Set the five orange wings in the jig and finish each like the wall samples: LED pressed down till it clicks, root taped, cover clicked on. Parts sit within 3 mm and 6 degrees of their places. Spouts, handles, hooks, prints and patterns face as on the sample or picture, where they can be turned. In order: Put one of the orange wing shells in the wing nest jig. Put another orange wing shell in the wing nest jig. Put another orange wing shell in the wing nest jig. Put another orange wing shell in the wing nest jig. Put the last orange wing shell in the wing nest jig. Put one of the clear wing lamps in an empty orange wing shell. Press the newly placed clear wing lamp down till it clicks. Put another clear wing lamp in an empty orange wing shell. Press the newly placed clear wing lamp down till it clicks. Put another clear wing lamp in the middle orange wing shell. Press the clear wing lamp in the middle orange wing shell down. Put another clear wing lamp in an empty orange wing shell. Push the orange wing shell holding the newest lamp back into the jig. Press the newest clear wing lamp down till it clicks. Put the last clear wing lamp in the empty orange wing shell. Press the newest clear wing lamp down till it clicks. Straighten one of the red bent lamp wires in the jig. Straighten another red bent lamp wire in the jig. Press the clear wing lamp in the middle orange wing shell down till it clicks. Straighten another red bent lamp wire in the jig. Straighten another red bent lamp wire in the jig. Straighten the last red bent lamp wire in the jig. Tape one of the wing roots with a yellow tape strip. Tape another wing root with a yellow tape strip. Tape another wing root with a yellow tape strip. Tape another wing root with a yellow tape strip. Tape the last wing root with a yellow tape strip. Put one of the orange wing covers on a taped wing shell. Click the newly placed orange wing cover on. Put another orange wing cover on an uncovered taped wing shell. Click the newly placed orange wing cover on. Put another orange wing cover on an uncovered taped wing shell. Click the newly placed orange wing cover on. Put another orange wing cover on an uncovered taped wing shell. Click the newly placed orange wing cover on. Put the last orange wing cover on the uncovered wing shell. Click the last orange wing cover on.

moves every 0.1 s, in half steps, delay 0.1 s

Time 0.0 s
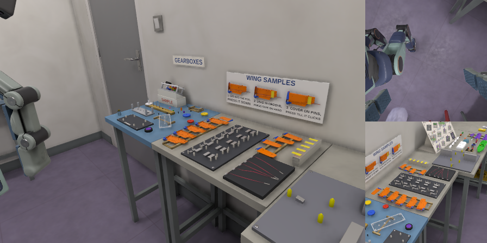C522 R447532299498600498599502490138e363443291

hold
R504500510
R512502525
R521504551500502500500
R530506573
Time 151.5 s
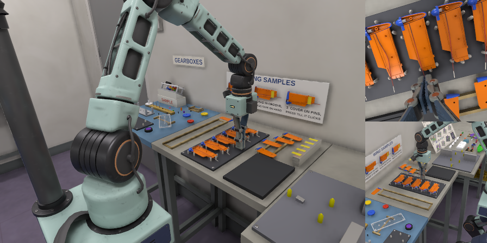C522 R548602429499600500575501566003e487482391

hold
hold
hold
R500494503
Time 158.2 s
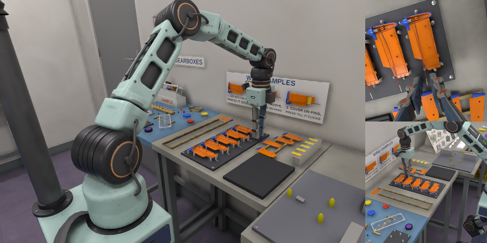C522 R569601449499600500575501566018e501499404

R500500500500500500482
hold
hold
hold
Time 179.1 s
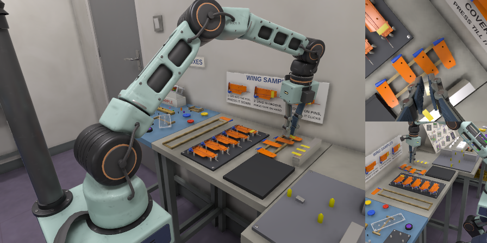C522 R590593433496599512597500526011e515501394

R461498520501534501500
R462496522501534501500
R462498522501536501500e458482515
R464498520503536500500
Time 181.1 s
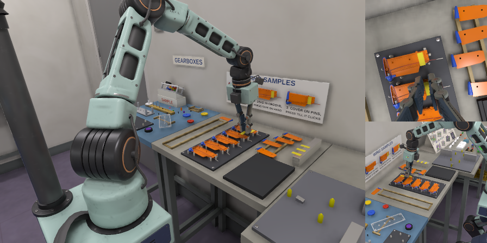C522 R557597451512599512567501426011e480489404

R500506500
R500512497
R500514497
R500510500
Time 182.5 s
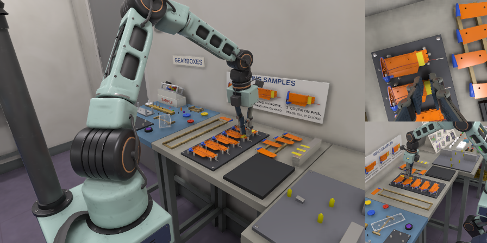C522 R557599451512599512567501426016e481489404

R497492497e490500502
R497488497e490498502
Re497498500
hold
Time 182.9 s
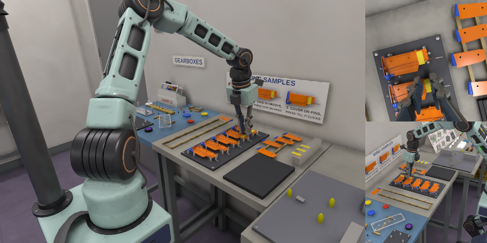C522 R557597450512599512567501426017e479489404

hold
hold
R499502499496500504483
R496504499492500509500
R493506499489500512500
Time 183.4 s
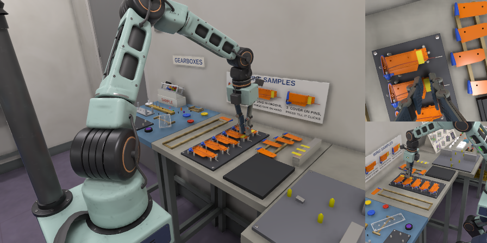C522 R556598450510599510567500426012e480489405

R490506496486500514500
R493504496487500513500
R494504497493500510500
R497506497497500506500
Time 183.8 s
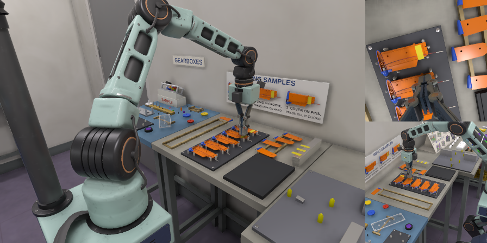C522 R555599449501600501567500426000e483494409

R500512497
R500518500
R500520500
R500530500
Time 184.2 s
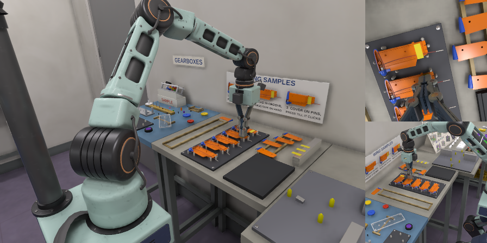C522 R554600449499600500567501426000e485495410

R500538500
R499540501
hold
hold
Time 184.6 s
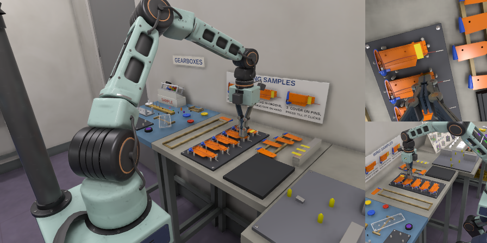C522 R554600449500600501567501426000e485495410

R499526501
R499512501
R499498501
R500484500500500500513
R504476496500496500500
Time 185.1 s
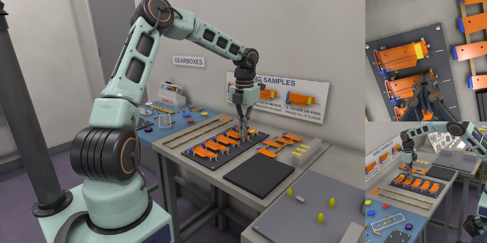C522 R554600449499600500567500426000e485495410

R510480493500490500500
R520490488501480499500
R527492481501472499500
R531492477501466499500
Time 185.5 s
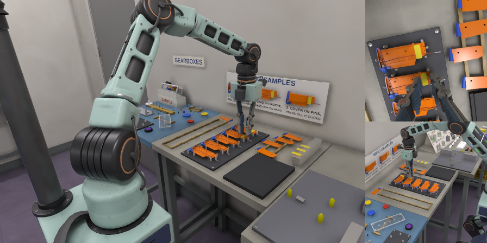C522 R557596448500600500573500432019e486494407

R532494478501464499500
R532494478501464499500e520498488
R534494477501466499500e520500488
R534494477503466500500e524498484
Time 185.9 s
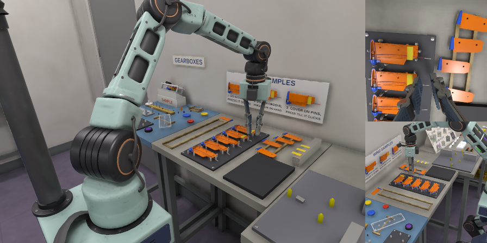C522 R564594443500600502588501453019e491493404

R534494477503464500500e525498483
R532494475501464499500
R531496477501466499500
R534494477503464500500
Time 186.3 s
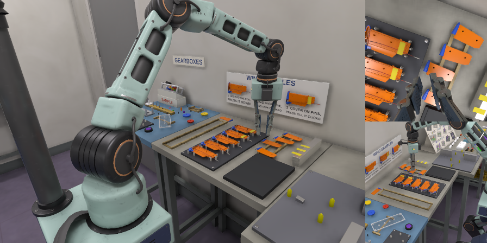C522 R571593438500600503598501479019e496492401

R534494477503464500500
R534496477503466500500
R532498478503466500500
R534498477503464500500
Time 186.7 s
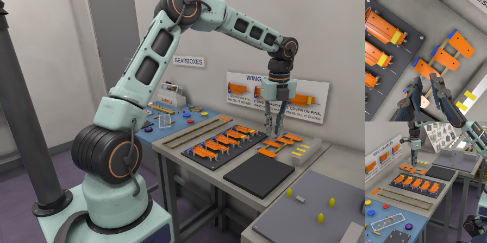C522 R578592433499600506600501505019e502493397

R534498477503464500500
R532498475503464500500
R532498475503466500500
R532500478501466501500
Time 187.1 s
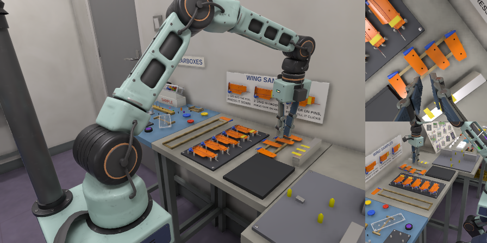C522 R586591428496600507595501532019e509495393

R532500478501464501500
R531500477503468500500
R528502480503472500500
R521502484501476501500e520518497
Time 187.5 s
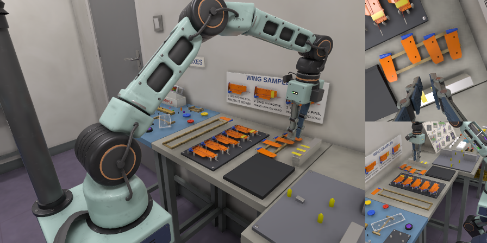C522 R592591423494599508583501556019e517499389

R514502491500484500500
R507500496500492500500
hold
hold
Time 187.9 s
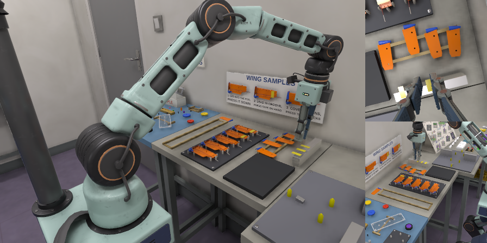C522 R596591420492599508575501566019e520502389

hold
R501514501
R503528500
R503530500
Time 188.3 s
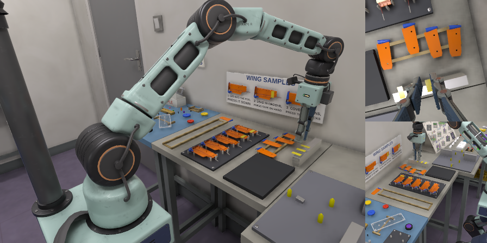C522 R596593420492599508575501566019e520502389

R501520499
R501510499
R500504500
hold
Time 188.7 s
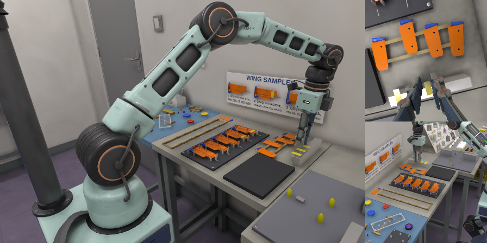C522 R597597420492599508575501566019e522504389

R500500500500500500490
hold
R500500500
hold
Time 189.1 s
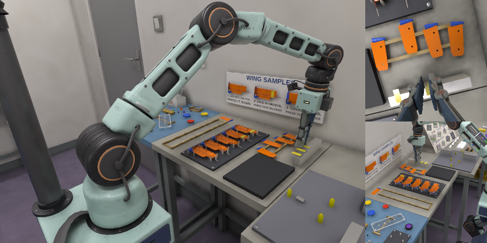C522 R597597420492599508575501566012e522504389

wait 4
R500496500
R499492501500502500500
R497488503501506499500
R494486506500512500500
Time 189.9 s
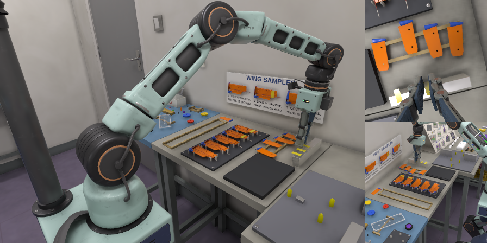C522 R596596420492599508576501565011e521503389

R483486509501520501500
R473488513501528501500
R465492513500534500500
R461498518500534500500
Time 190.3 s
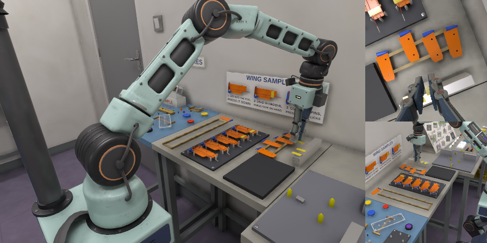C522 R592593423494599510586500551011e518500390

R458498518501534501500
R458498515501536501500
R456498516501536501500
R456498519503534500500
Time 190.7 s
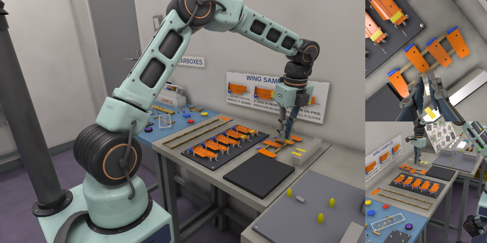C522 R583593426496599512597501526011e509493391

R458498518503536500500
R458498518501536501500
R459498516501534501500e459484508
R459498516501534501500
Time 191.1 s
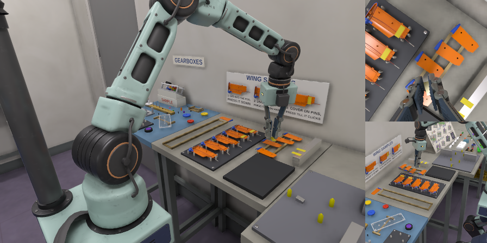C522 R573593430499599514600501499011e500488391

R456498516500534500500
R459498516500536500500
R458500518501536501500
R458502518503534500500
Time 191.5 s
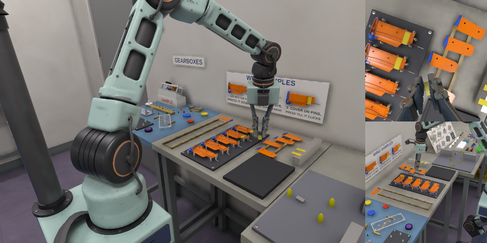C522 R564592433503599514596501472011e491484392

R458504518501534499500
R459504516500536500500
R459508516501536501500
R461510515503534500500
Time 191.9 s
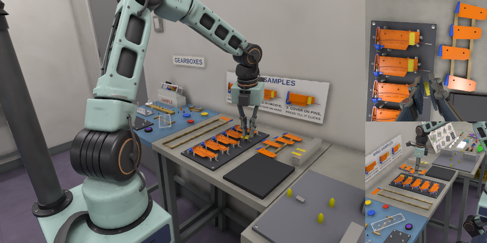C522 R555594437508599514585501448011e483482392

R463510515501532499500
R466510515500530500500
R475510512500524500500
R482508507500516500500
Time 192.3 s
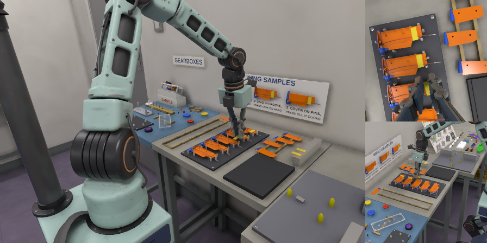C522 R547596440511599512571501429011e476481392

hold
hold
hold
R499508499
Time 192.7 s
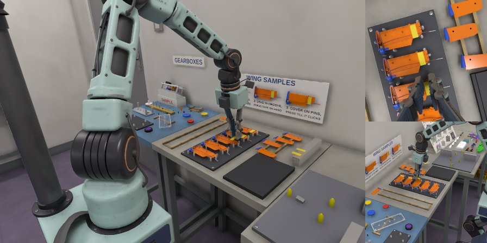C522 R546596441512599512567501426011e474481393

R499512499
R499512499
R500510500
hold
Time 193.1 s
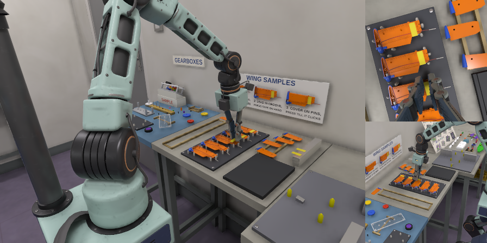C522 R545599440512599512567501426011e474481394

hold
hold
R500500500500500500505
hold
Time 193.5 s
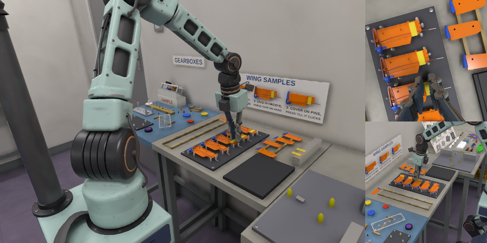C522 R545599440512599512567501426012e474481394

hold
hold
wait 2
R499496499
R497490497
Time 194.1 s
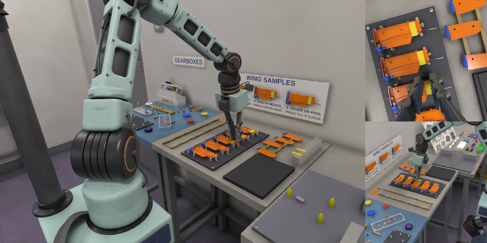C522 R545599440512599512567501426016e474481394

R497490497e490498499
hold
hold
hold
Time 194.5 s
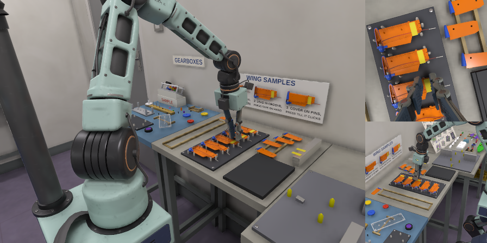C522 R545598440512599512567501426017e473481394

R500498500
R500500500499500501483
R497502500494500506500
R494504497490500510500
R493504496487500513500
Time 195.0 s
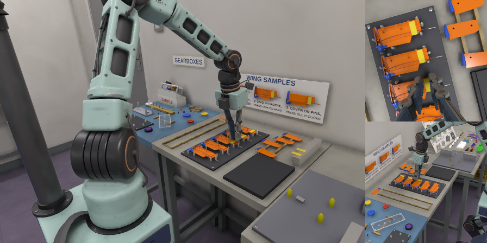C522 R545598440510599510567501426010e474482395

R493506493486500514500
R494506497489500512500
R496506499494500509500
R499508499
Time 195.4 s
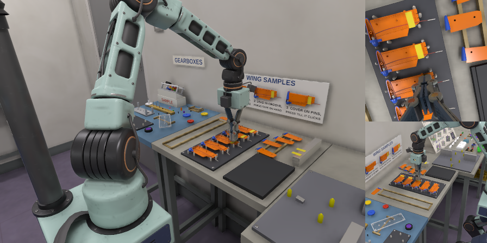C522 R543599439501600500567500426000e476485400

R500514500
R500518500
R500524500
R500534500
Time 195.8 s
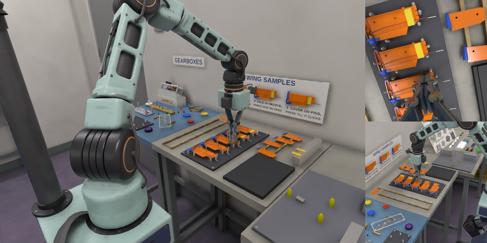C522 R543600439499600500567501426000e478486401

R500538500
R500540500
hold
hold
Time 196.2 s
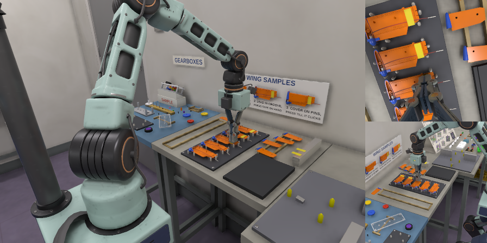C522 R543600439499600501567501426000e478487401

R500526500
R500510500
R500498500
R500484500500500500513
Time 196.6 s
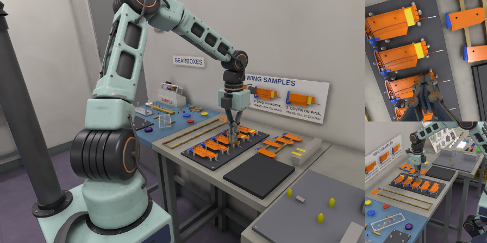C522 R543600439499600500567500426000e478486401

R506478497500496500500
R511480494501490499500
R521488490501480499500
R529492484501472499500
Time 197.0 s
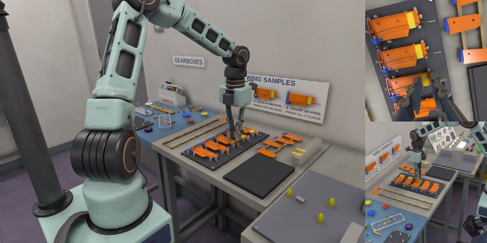C522 R545596438500600500571501430019e478485399

R536494482501466499500
R538494481501464499500
R538494481501464499500
R536494480501464499500e520502494
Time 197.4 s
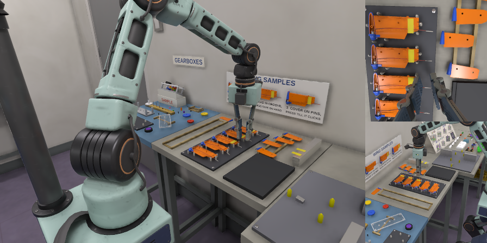C522 R552595434500600502587501450019e483485397

R536494480501466499500
R536494482501466499500
R538494481503464500500
R536494480503464500500
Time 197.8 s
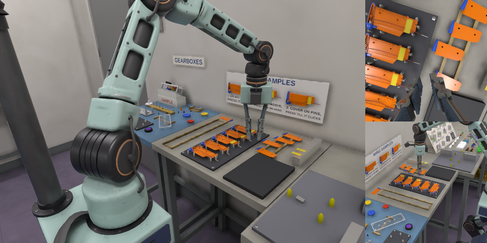C522 R561593430500600503597501475019e488485395

R536494480503466500500
R538496481501464499500
R538496481501464499500
R535496481503466500500
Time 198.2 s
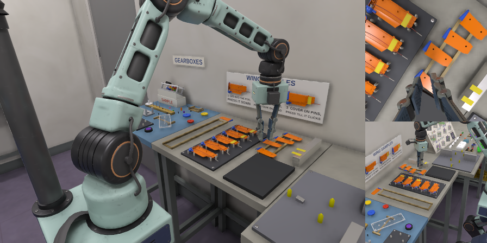C522 R569592426499600505600501502019e495486392

R536498480503466500500
R538498481503464500500
R538498481503464500500
R536498480503466500500
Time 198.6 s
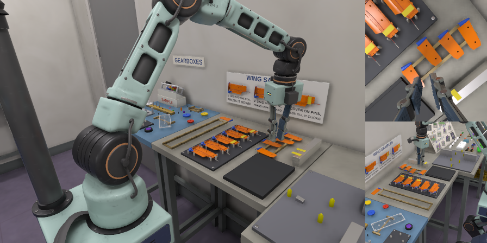C522 R577591422497600507596501529019e502488389

R535500481503466500500
R535500481501464501500
R535502481501466501500
R532502484501470501500e530520498
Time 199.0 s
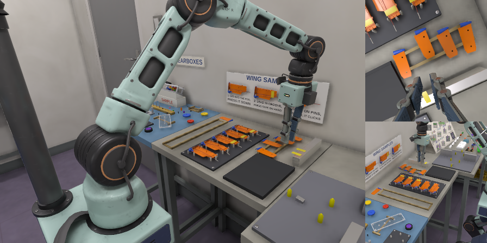C522 R585591418494600507584501554019e509492387

R525502488501478501500
R517502491501486499500
R508500494501492499500
hold
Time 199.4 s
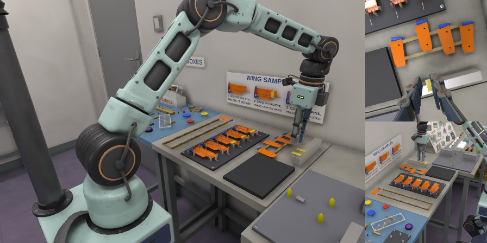C522 R590591415493599508575500566019e515495386

hold
R503514500
R504528499
R503530500
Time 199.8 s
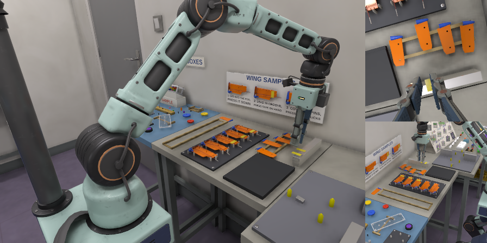C522 R590593415493599508575500566019e515496386

R501522501
hold
R500504500
hold
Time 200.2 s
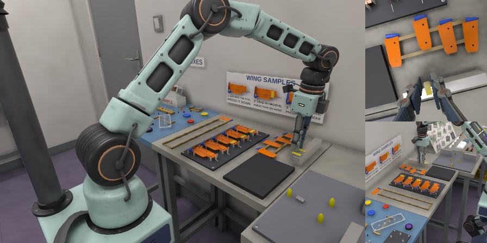C522 R591597415493599508575500566019e517497387

R500500500500500500490
hold
hold
hold
hold
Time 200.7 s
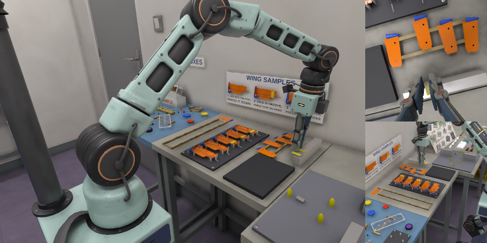C522 R591597415492599508575500566012e517497387

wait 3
R500496500
R500494500500502500500
R497488503500506500500
R493486507501512501500
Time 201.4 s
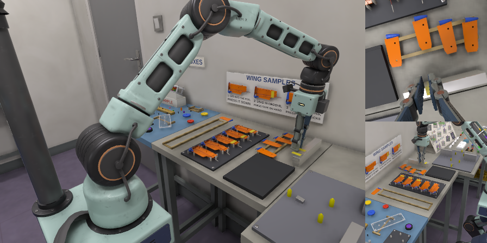C522 R591597415493599508576500566011e517497386

R480486509501520501500
R470488510501528501500
R461494512501532501500
R455498512501534501500
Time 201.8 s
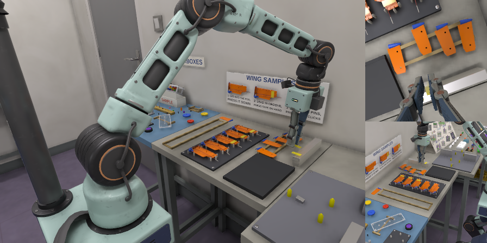C522 R587594417493599510584501554011e513494386

R452498512500536500500
R454498514500536500500
R454498514501534501500
R452498512501534501500
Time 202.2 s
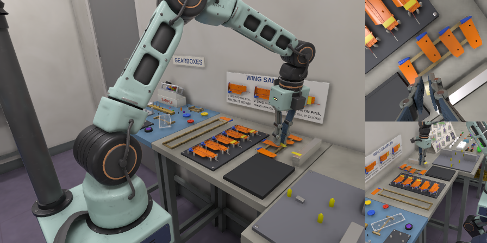C522 R577593419496599512596500529011e503487386

R454498511501536501500e455480501
R454498514501536501500e456480502
R454498514501534501500e459480496
R452498512501534501500
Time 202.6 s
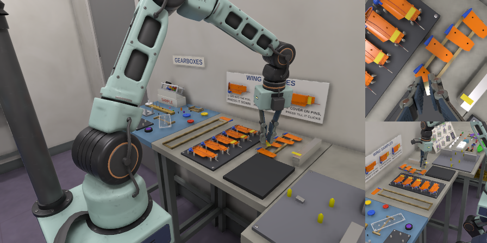C522 R566593422499599514600501503011e494483386

R454498511501534501500
R455498512501536499500
R454500514501536499500
R454502514501534501500
